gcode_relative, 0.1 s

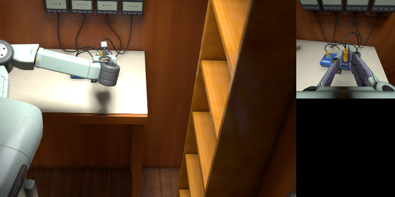R 824 -188 140, 88 30 -37, 32 -95 0, 13. Camera -551 -511 1206, 74 7 -67, 14 -99 6

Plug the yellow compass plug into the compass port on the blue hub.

G91 G1 X4.1 Y12.1 Z-14.2 A1.8 B-3.9 C0.0 S0.0
